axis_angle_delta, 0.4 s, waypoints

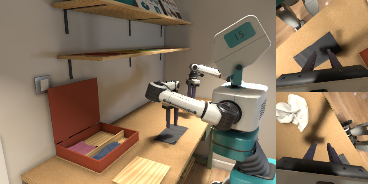R 458 -337 147, 2 5 -100, -81 58 1, 45. L 399 56 82, -1 0 -100, 32 95 0, 49. Base. Camera -179 1092 596, 62 -75 -25, -77 -63 -1

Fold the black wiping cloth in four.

right position: 2.7 -5.1 0.3; rotation: -0.17 0.08 -0.98 12.1; gripper: 4.9
left position: 1.3 -2.4 -0.9; rotation: 0.00 -0.01 1.00 15.1; gripper: 5.4
base: 0.0 0.0 0.0
